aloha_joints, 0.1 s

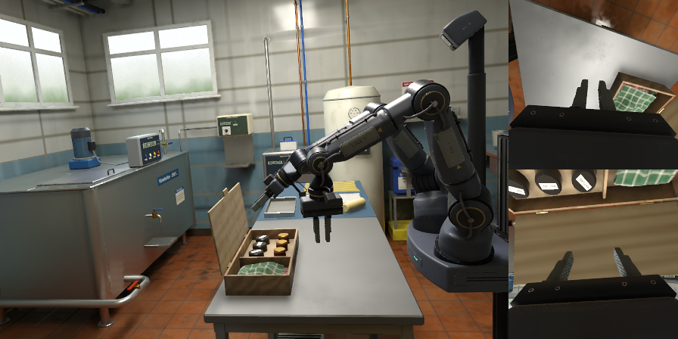R joints -44 53 -36 75 -25 20 43, 698 -20 1088, 76 0 -65, 0 100 0, 71. L joints -16 23 -24 94 -6 62 -83, 473 259 1052, 2 -10 -100, 98 19 0, 18. Torso joints 561. Base. Camera 468 1398 1433, 16 -98 -15, -99 -15 -8
[-0.272, 0.406, -0.418, 1.635, -0.100, 1.087, -1.450, 0.16, -0.777, 0.931, -0.621, 1.310, -0.441, 0.349, 0.756, 0.65, 0.561, 0.000, 0.000, 0.000]

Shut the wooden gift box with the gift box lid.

[-0.272, 0.405, -0.418, 1.636, -0.100, 1.087, -1.450, 0.16, -0.791, 0.954, -0.676, 1.215, -0.455, 0.326, 0.778, 0.67, 0.561, 0.000, 0.000, 0.000]
